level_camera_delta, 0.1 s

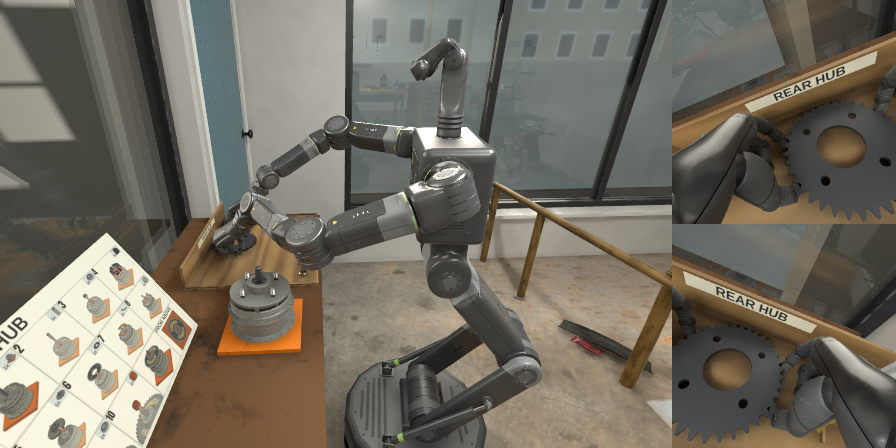R -351 593 1190, -1 96 -28, -100 1 6, 24, tips 12 20 124, 19 81 125, 6 35 72, -9 33 68, -20 34 61. L -346 593 1041, -3 96 28, 99 -2 16, 25, tips 12 -18 125, 20 -81 125, 6 -36 72, -9 -33 68, -20 -34 62. Base. Camera 617, 0 43 90, 100 0 0

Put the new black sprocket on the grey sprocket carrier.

R500501488499499500497t514501500i504496500m500500500r500500499l501500501 L501501513501501501484t516491499i504501499m500500500r500500499l501500500 B500500500
